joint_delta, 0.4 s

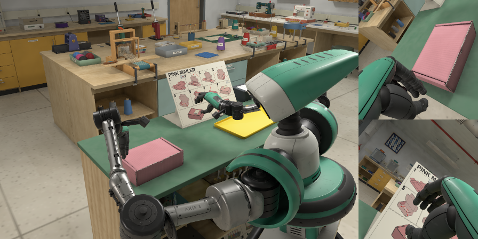R joints 116 86 -116 127 -8 -55 98, 588 -359 147, 74 -20 -64, 63 -15 76, 37, tips 15 21 124, 21 73 126, 4 73 125, -13 73 122, -27 76 109. L joints 97 62 -66 99 104 -72 -16, 544 201 179, 3 -7 -100, -60 80 -7, 6, tips 15 -34 124, 21 -54 126, 4 -56 126, -12 -56 122, -27 -58 109. Torso joints 194. Base. Camera -133 835 734, 52 -74 -43, -82 -58 0

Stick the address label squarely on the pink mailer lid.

R476509510408447593547499t500501500i500499499m500499500r500500500l499499500 L502498500503497494489494t500494500i500504500m500506500r500505500l500505500 B500500500
